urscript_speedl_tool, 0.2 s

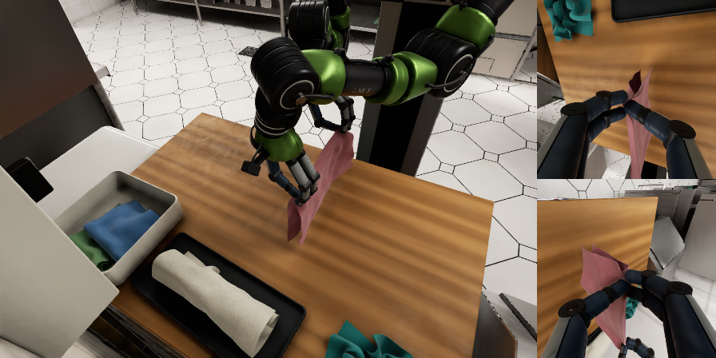R 132 450 575, 50 63 -60, 63 -74 -25, 0, tips 0 -5 141, 12 6 144, -12 6 144. L 23 448 384, 30 92 -23, -70 38 60, 0, tips 0 6 141, 12 -7 144, -12 -7 144. Base. Camera 600, -5 72 69, 100 7 0

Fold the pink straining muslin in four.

speedl(in_tool([0.009, -0.038, 0.017, 0.05, 0.11, 0.00]), a=5) # right
rq_move(255) # right
set_thumb([0.000, 0.000, 0.000]) # right
set_index([0.000, 0.000, 0.000]) # right
set_middle([0.000, 0.000, 0.000]) # right
speedl(in_tool([0.000, 0.030, 0.035, -0.05, 0.02, -0.01]), a=5) # left
rq_move(255) # left
set_thumb([0.000, 0.000, 0.000]) # left
set_index([0.000, 0.000, 0.000]) # left
set_middle([0.000, 0.000, 0.000]) # left
set_base([0.000, 0.000, 0.00])
